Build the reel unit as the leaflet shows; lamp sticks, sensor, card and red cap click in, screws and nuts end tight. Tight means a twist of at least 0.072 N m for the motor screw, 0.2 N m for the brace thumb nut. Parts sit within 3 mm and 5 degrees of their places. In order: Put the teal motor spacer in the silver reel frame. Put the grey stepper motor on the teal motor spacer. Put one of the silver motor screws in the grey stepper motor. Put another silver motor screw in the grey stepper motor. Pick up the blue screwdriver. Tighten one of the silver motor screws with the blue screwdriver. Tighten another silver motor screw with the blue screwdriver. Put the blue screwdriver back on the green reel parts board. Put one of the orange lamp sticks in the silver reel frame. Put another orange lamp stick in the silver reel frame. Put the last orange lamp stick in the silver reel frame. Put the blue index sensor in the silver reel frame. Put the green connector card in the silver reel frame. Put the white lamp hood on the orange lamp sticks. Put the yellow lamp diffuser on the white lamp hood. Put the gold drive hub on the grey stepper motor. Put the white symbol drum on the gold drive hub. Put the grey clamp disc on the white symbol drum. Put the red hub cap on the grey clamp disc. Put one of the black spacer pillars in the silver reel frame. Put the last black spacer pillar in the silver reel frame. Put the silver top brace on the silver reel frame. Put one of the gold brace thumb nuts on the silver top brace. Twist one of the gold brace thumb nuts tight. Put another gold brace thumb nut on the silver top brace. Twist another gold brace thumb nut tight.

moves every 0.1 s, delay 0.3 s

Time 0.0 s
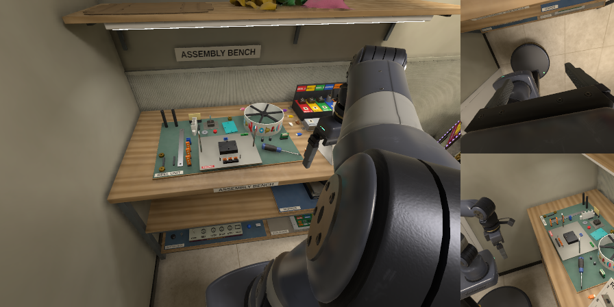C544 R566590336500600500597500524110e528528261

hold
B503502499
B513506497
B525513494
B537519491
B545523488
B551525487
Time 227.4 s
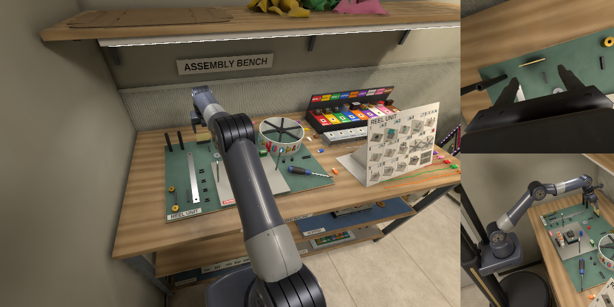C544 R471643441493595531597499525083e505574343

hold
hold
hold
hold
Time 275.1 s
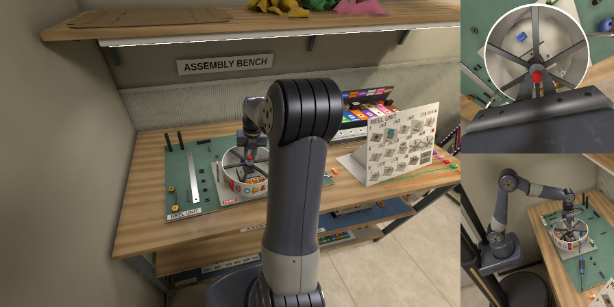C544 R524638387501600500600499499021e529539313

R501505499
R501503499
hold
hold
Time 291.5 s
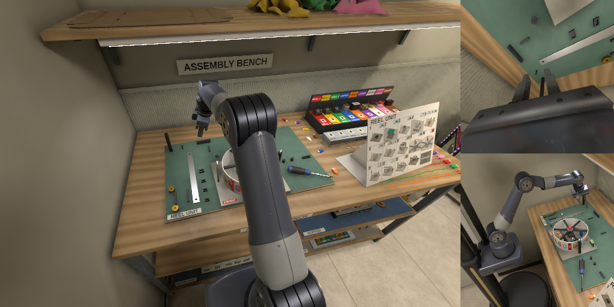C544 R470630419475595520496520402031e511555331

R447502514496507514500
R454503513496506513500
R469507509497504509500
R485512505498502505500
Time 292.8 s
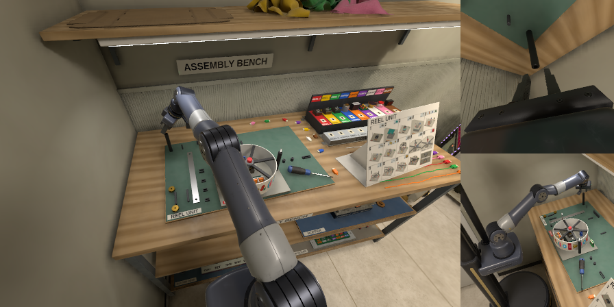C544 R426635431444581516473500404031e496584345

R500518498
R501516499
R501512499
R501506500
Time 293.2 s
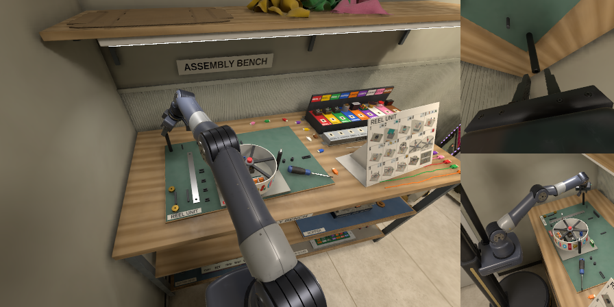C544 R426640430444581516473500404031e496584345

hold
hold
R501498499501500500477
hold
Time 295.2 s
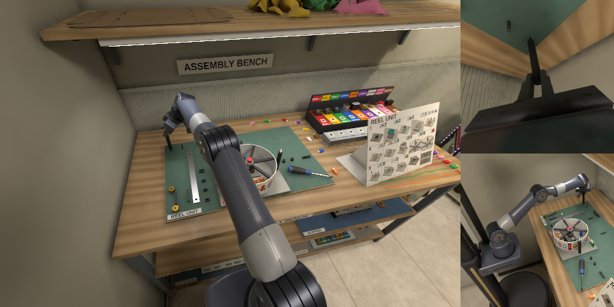C544 R426641430444581517473501404016e496584345

R536471472500498501500
R544477465499497500500
R547479462499497499500
R547480462499497499500
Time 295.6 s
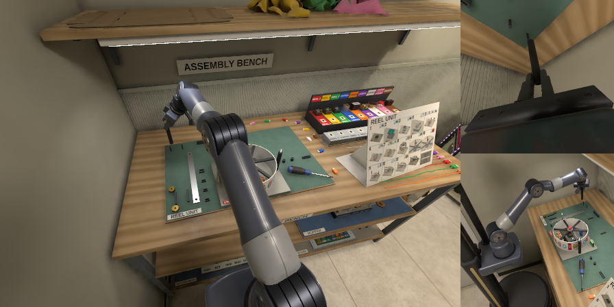C544 R433627425443581516473501404016e500572340

R546480462499497500500
R547479462500497500500
R547479462500497500500
R548479462499497499500
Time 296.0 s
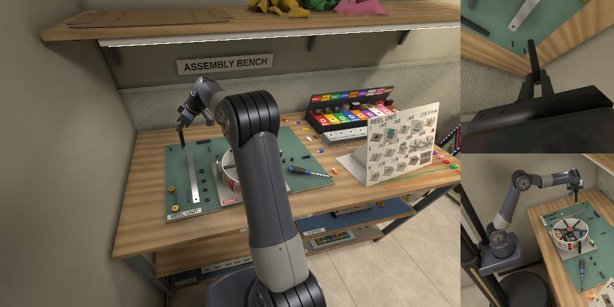C544 R450619411443581514477501403016e512550326

R548479462499497499500
R546480463499497500500
R543482465500497500500
R537488470500497500500
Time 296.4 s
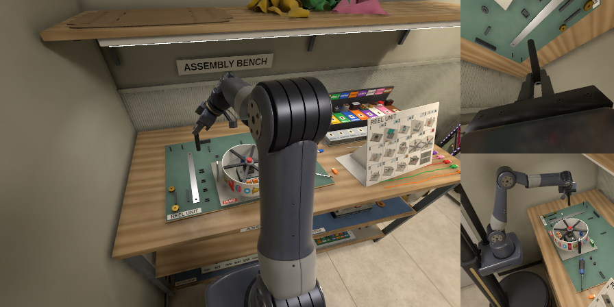C544 R473609393442581512481501402016e523537309

R522502482
R509514493
R502513500499500499500
hold
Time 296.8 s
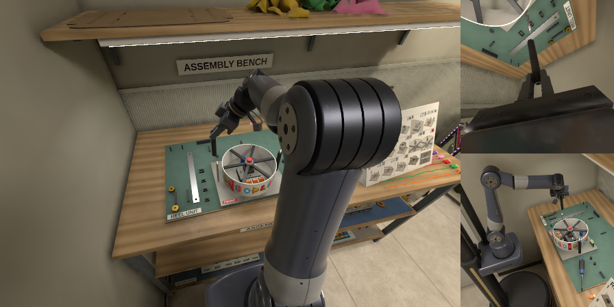C544 R488603380441580510484501401016e530531294

hold
hold
hold
hold
R499500500
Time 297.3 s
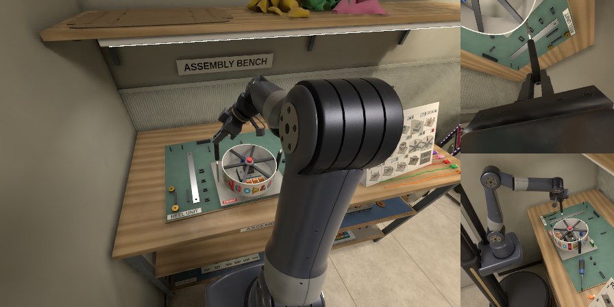C544 R490607378442581509485500401016e531531294

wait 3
R501503499
R500506499
R500507499
R500506499
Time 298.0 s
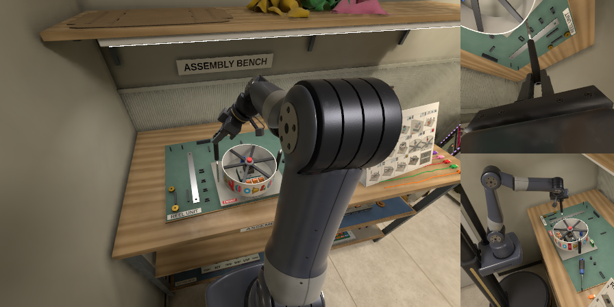C544 R490607379442581509485500401016e531531294

hold
hold
hold
R501508500
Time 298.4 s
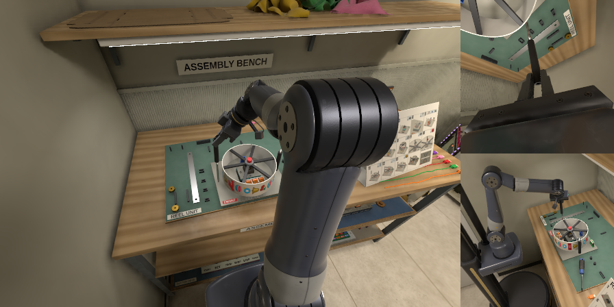C544 R490610378442581509485500401016e531531295

R501517500
R500524500
R501527499
R501529499
R501529499
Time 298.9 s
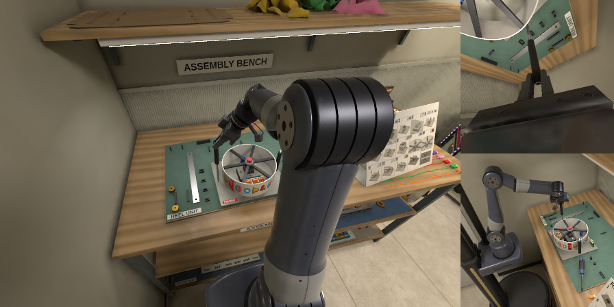C544 R490614378442581509485500401016e530532297

R501529499
R501530500
R501529500
R501526499
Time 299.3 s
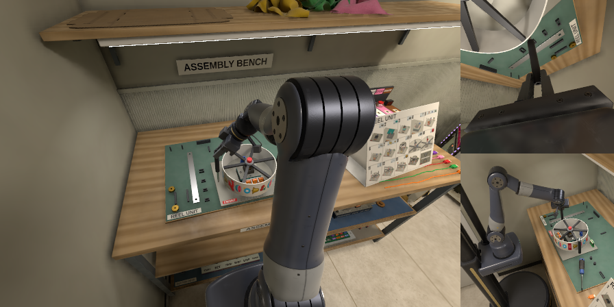C544 R490626378442581509485500401016e530534302

R500518499
R501511499
R501507499
R501506499
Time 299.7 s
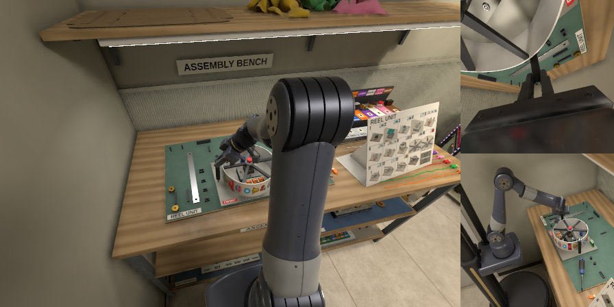C544 R490639378442581509485500401016e529537309

hold
hold
R500499499
hold
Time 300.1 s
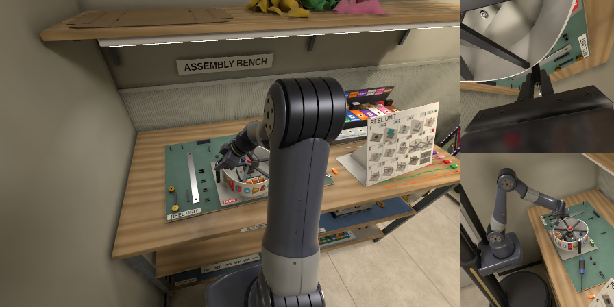C544 R490643378442581509485500401016e529538311

hold
R501499500
R501499500500500500510
hold
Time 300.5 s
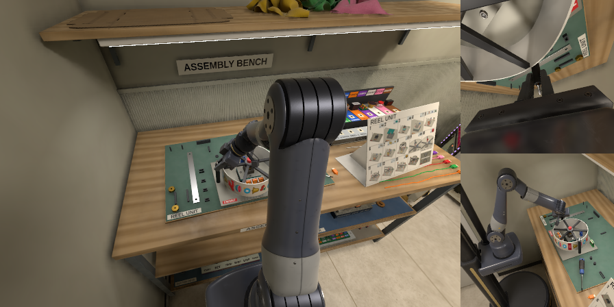C544 R490643378442581509485500401016e529538311

hold
hold
hold
hold
R501489499
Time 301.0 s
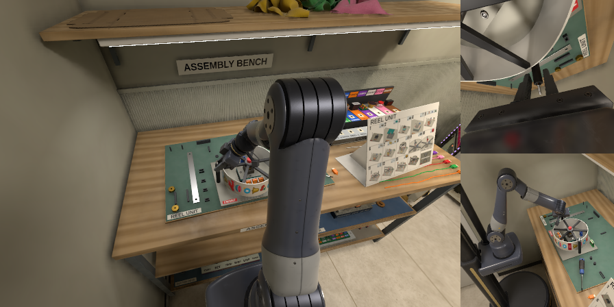C544 R490642378442581509485500401026e529538311

R500476499
R500460499501499500500
R499454500502497499500
R494464502506490496500
R488484504510482492514
R484501506514475489500
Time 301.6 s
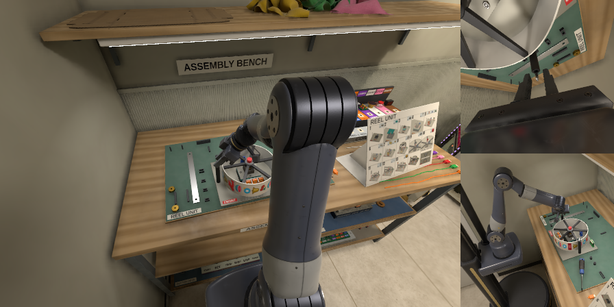C544 R490633378442581509485501401026e530535306

R482511507516470487500
R481516507515467486500
R481517507514467486500
R481517507513466487500
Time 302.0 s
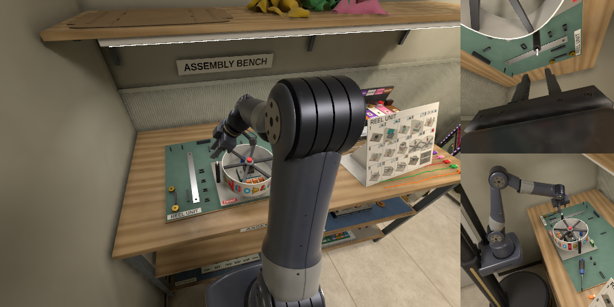C544 R486624380448585508504512401033e527534302

R481517507511465487500
R481517507509465486500
R481516507508464487500
R482516506506464488500
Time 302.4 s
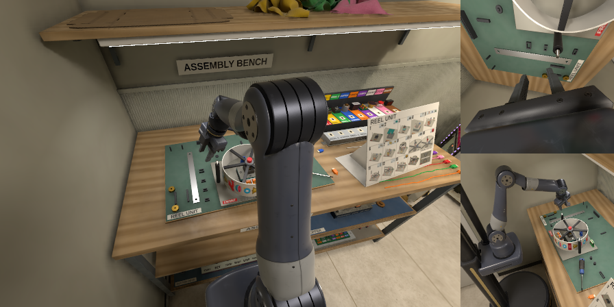C544 R478631383463593505554526420040e520538309

R483516506505465488500
R484514506503468489500
R486513505502472491500
R489515504501477493500
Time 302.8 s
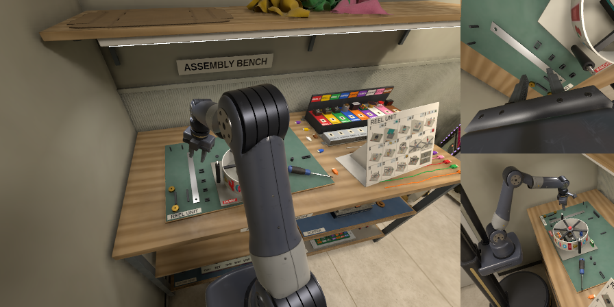C544 R469639387483598502594517470040e511544317

R491518503500482494500
R495520501500489497500
R498520500500494499500
R500513499
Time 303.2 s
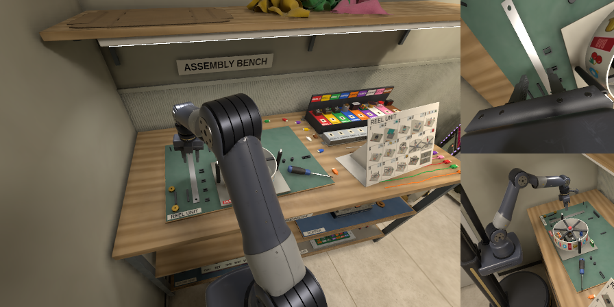C544 R462646389497600501599503513040e502551323

hold
hold
hold
hold
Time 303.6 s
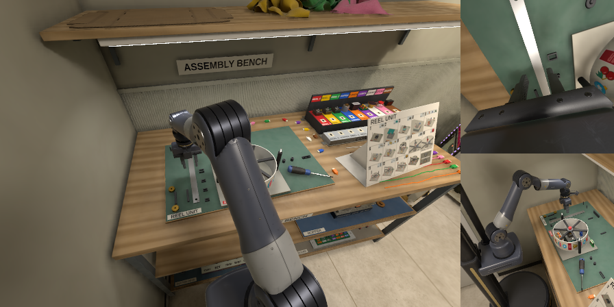C544 R460654390500600500597500525040e499556326

hold
R502498499
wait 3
R501508500
R501517500
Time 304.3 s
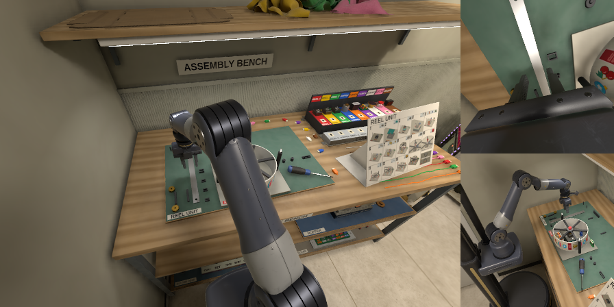C544 R461653390500600500597500524040e499555326

R501523500
R501523500
R501521499
R501519499
R501513499
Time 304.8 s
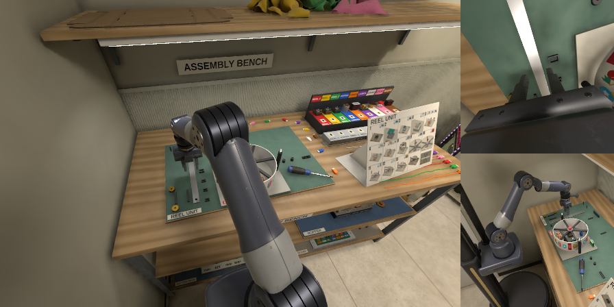C544 R461660390500600500597500524040e498558328

R501508499
hold
R501500499
R501500499500500500475
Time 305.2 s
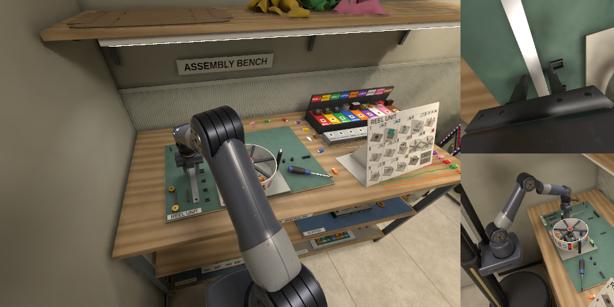C544 R461668390500600500597500524040e496562330

hold
hold
R501499500500500500500
hold
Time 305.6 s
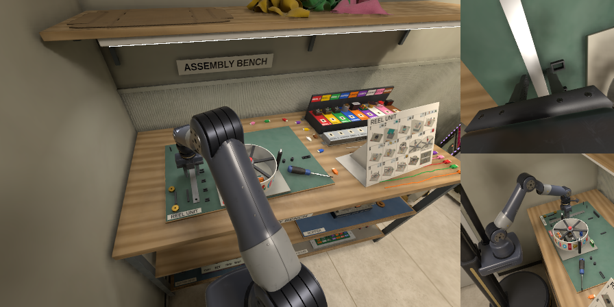C544 R461669390500600500597500524035e496562330

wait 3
R501488499
R501473499
R501457499
R502446499500501500500
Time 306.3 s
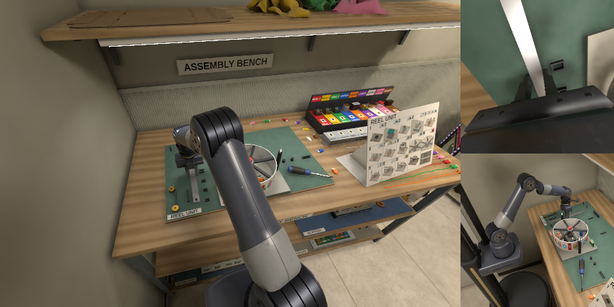C544 R461669390500600500597500524025e496562331

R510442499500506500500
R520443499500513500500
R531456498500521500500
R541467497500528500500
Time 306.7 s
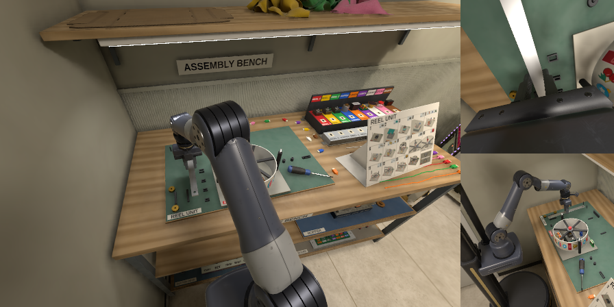C544 R461656390500600500597500524025e499555325

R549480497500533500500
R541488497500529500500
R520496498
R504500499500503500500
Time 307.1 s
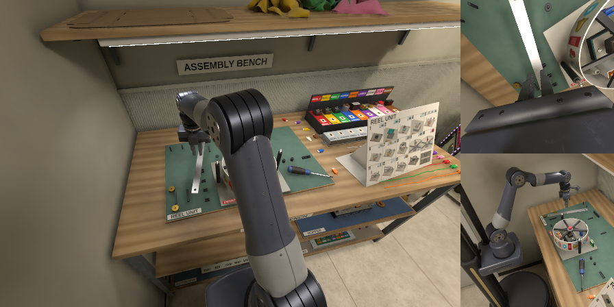C544 R470635390500600500600500500015e508546318

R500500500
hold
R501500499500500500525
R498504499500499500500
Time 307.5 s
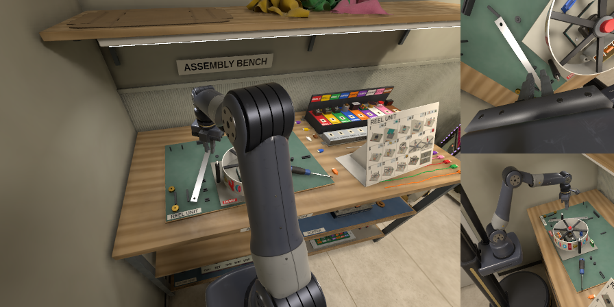C544 R483631389500600500595500469015e514542315

R493509499500496500500
R487519499500493500500
R483529498500491500500
R481534498500491500500
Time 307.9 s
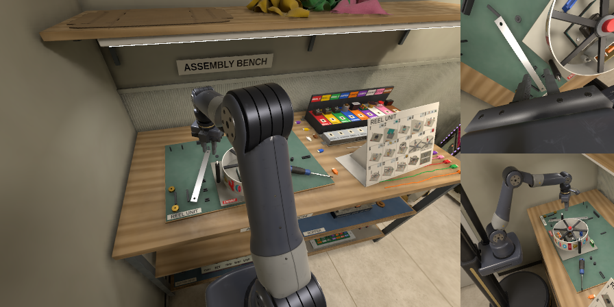C544 R483632389500600500595500470034e513543316

R481533498500491500500
R486527499500493500500
R491519499501495500500
R496510499
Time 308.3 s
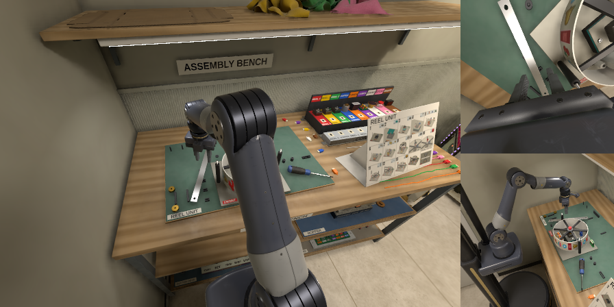C544 R475644388500600500598500482040e509547320

R500503499500499501500
hold
R501499499500500500500
R501499499
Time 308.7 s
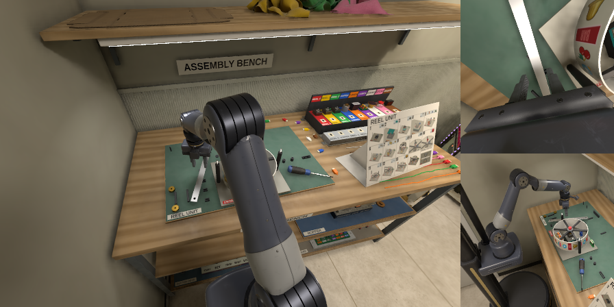C544 R471652388500600500599500488040e505551323

hold
R501505500
R500514500
R500521499
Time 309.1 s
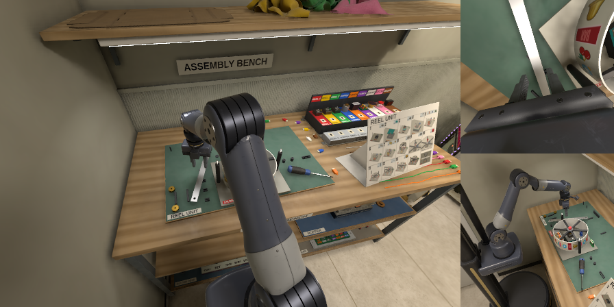C544 R471652388500600500599500489040e505551323

R501523499
R501520499
R501517500
R501512500
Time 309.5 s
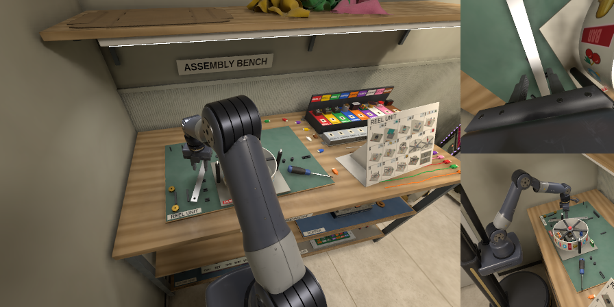C544 R471659388500600500599500488040e504553325

R501509499
R501504499
R501501499
R501499499500500500475
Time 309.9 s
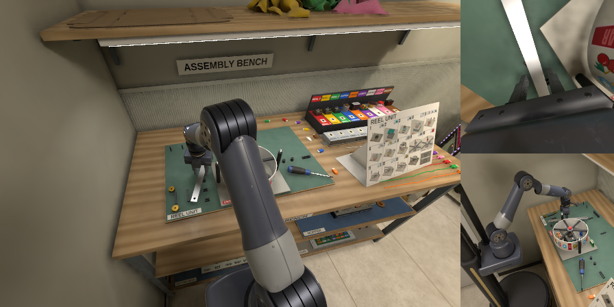C544 R471666389500600500599500489040e502556328

hold
hold
hold
hold
